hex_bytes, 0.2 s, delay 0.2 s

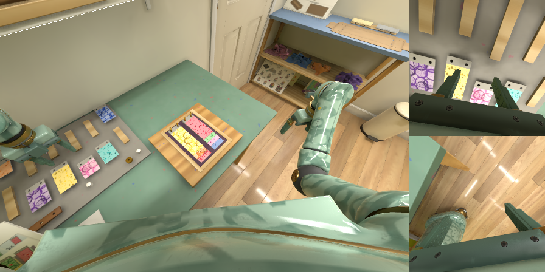R 415 517 342, 0 100 0, 99 0 11, 110. L -523 464 195, 0 100 0, 67 0 74, 65. Base. Camera 533, 0 86 52, 100 0 0

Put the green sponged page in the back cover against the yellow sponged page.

80080080080080080000092E5F781F80080080068D800800800
